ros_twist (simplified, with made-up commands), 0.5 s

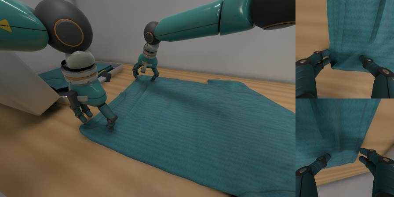R 685 -251 28, 46 -3 -89, 55 79 25, 71, tips 0 -44 145, 12 44 147, -12 44 147. L 451 6 24, 12 5 -99, -73 -67 -13, 72, tips 0 46 146, 12 -44 147, -12 -44 147. Base. Head -25 35. Camera 188 -37 261, 74 -35 -57, -42 -91 0

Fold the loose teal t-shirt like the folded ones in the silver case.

right_twist: {linear: {x: -0.001, y: 0.000, z: -0.004}, angular: {x: 0.00, y: 0.00, z: 0.00}}
right_gripper: {position: 0.072}
right_thumb: {thumb_x: 0.000, thumb_y: -0.002, thumb_z: 0.001}
right_index: {index_x: 0.000, index_y: 0.000, index_z: 0.000}
right_middle: {middle_x: 0.000, middle_y: 0.000, middle_z: 0.000}
left_twist: {linear: {x: 0.000, y: -0.005, z: 0.021}, angular: {x: -0.01, y: 0.01, z: 0.00}}
left_gripper: {position: 0.042}
left_thumb: {thumb_x: 0.000, thumb_y: -0.031, thumb_z: 0.000}
left_index: {index_x: 0.000, index_y: 0.032, index_z: 0.000}
left_middle: {middle_x: 0.000, middle_y: 0.033, middle_z: 0.000}
cmd_vel: {linear: {x: 0.000, y: 0.000}, angular: {z: 0.000}}
head: {pan: 0.00, tilt: 0.00}
